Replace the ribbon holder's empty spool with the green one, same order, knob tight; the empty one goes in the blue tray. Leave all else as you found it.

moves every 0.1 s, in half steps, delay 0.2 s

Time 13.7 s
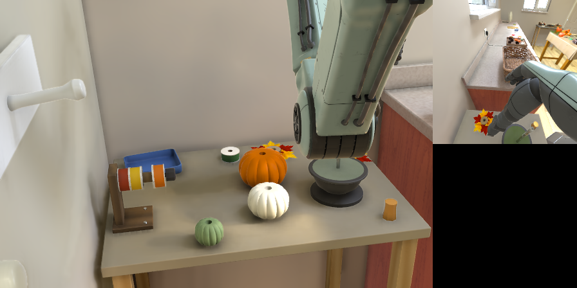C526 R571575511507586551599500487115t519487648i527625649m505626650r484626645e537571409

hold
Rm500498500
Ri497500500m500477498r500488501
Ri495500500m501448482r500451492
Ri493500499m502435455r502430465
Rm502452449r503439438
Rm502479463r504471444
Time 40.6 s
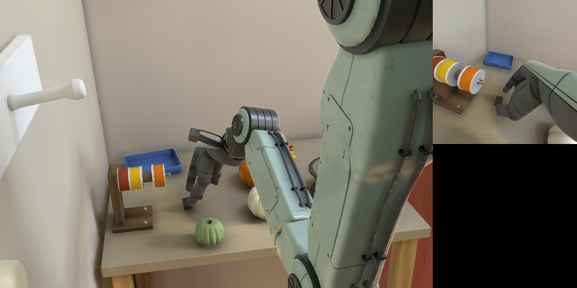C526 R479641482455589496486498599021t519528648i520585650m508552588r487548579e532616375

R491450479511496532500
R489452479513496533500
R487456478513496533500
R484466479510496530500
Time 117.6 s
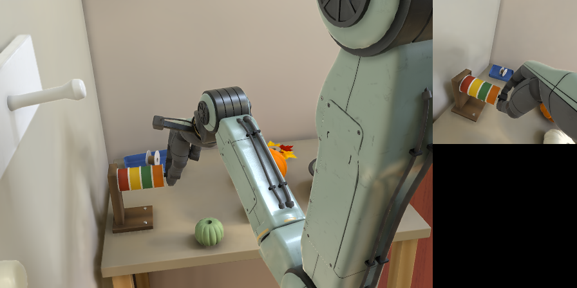C526 R470626476464593507488488599009t520536648i522575649m508554576r486551567e530616371

R499500502477498498500
R500500500482498496500i504470487
R500498500488498498500
hold
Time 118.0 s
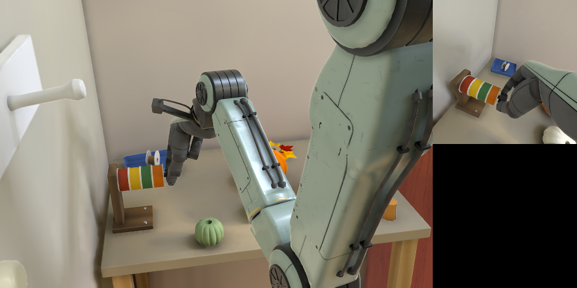C526 R470626476466594492487504599010t519534649i523574649m508554576r486551567e526614381

hold
R497496497496498499500t506538484
hold
Rt504529490i501476491
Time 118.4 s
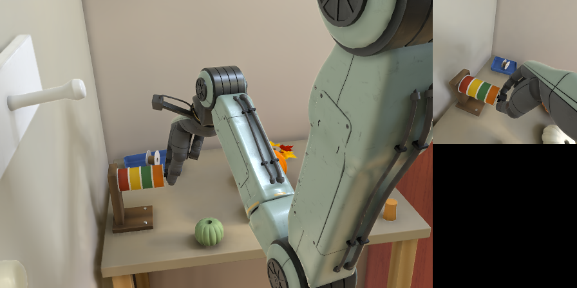C526 R470626476466594491488505599010t520534649i525574649m508554576r486551567e526613382

R499496497t501510498i499492498
Rt499500500i499500500
Rt500500499i500501500
Rt500500499i501501500
R499500497i501500500
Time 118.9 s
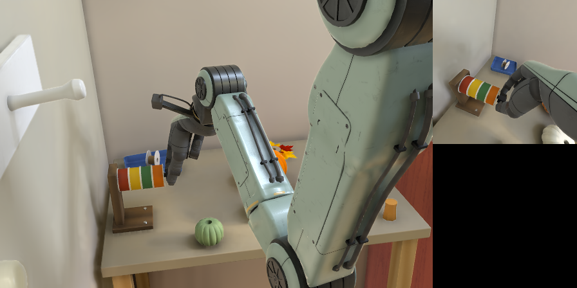C526 R470625476466594490487506599013t520532650i524575649m508554576r486551567e525613383

Rt501497500i501501500
Rt500493500i499507500m500499504r500499504
Rt500491500i498514501m500499508r500499506
R502494501t500490500i496519501m500498509r500499506
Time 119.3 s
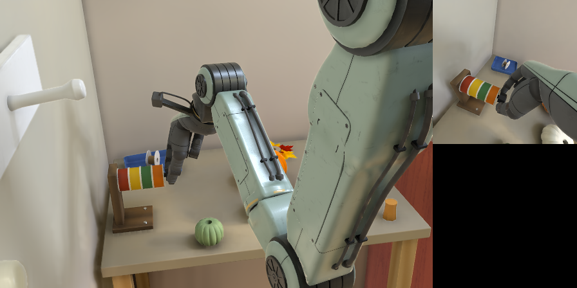C526 R470625476467594489487507599016t520531649i525578649m508554576r486551567e525613383

R506484502t500491500i496515500m500500507r500499507
R513468505t500490500i497511500m500500505r500499506
R519454507t499491500i498508500m500501504r500499505
R525436507i499504500r500499503
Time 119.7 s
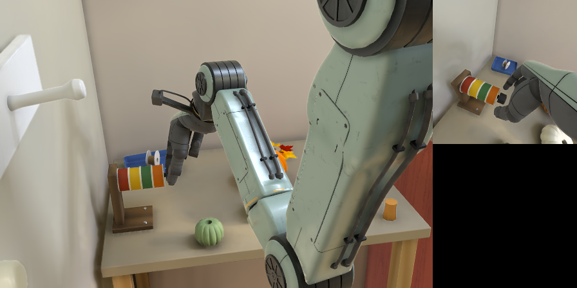C526 R470624476467594489487507599034t520521649i521596650m508552585r486550574e525613384

R529424509i500501500
R531424509i500498500
R529430509
R523448507
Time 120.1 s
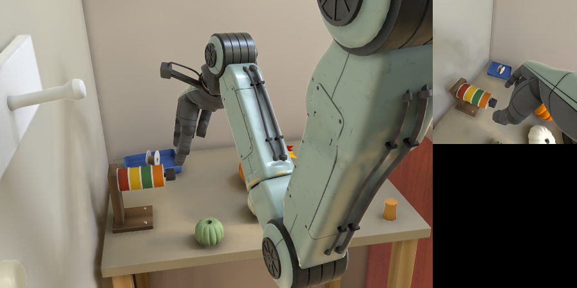C526 R476610478467594489487507599046t519512649i520602650m508553589r487548580e525610391

R514468503
R506486500
R502494501
hold
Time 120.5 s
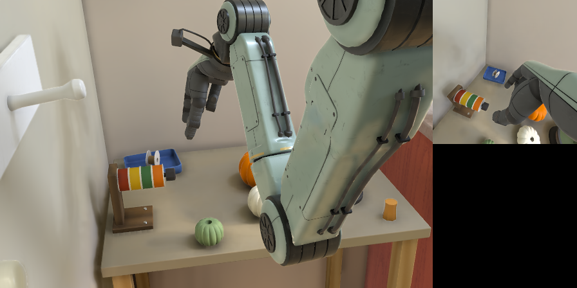C526 R481599479467594489487507599046t519512649i520601650m508553589r487548580e524607399

hold
hold
hold
hold
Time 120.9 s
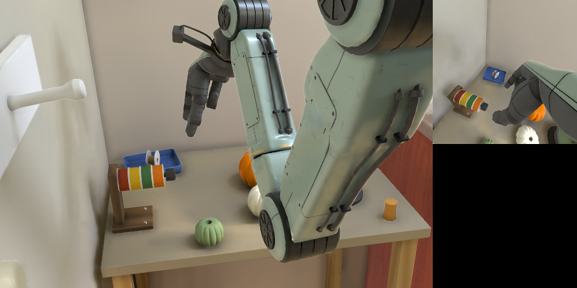C526 R481598479467594489487507599046t519512649i520601650m508553589r487548580e524607400

hold
hold
hold
hold
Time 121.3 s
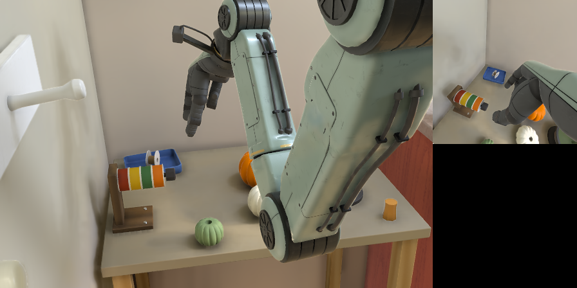C526 R481598479467594489487507599046t519512649i520601650m508553589r487548580e524607400

hold
hold
hold
hold
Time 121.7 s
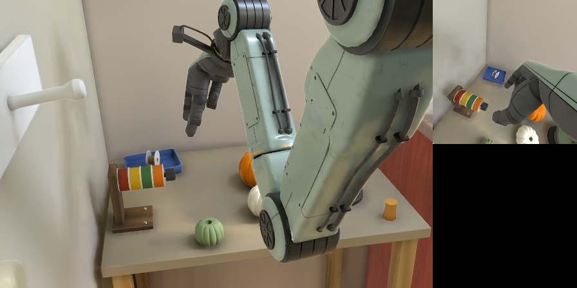C526 R481598479467594489487507599046t519512649i520601650m508553589r487548580e524607400

done
